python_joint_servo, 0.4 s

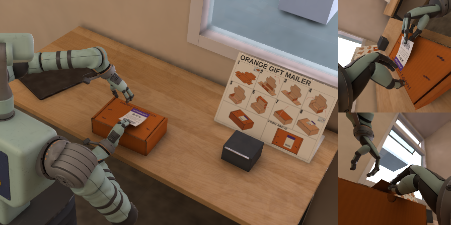R joints 25 23 -55 99 -62 -86 147, 512 -91 101, 98 7 -21, 22 -35 91, 0, tips 14 35 104, 16 42 105, 5 38 53. L joints 76 31 -55 76 99 -69 -20, 586 -10 132, 26 2 -96, -7 100 0, 37, tips 13 -15 105, 17 -64 105, 4 -64 105. Torso joints 233. Base. Camera -589 -887 1323, 66 37 -65, 54 -84 6
right.servo_j([0.440, 0.398, -0.962, 1.722, -1.087, -1.509, 2.557])
right.gripper.move(0.000)
right.move_thumb(0.014, 0.035, 0.104)
right.move_index(0.016, 0.042, 0.105)
right.move_middle(0.005, 0.038, 0.053)
left.servo_j([1.322, 0.548, -0.960, 1.333, 1.726, -1.203, -0.341])
left.gripper.move(0.037)
left.move_thumb(0.013, -0.015, 0.105)
left.move_index(0.017, -0.064, 0.105)
left.move_middle(0.004, -0.064, 0.105)
torso.move(0.233)
base.move(0.000, 0.000, 0.000)

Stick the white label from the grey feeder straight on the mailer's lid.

right.move_thumb(0.017, 0.044, 0.101)
right.move_index(0.016, 0.032, 0.101)
left.servo_j([1.361, 0.390, -0.989, 1.180, 1.660, -1.157, -0.348])
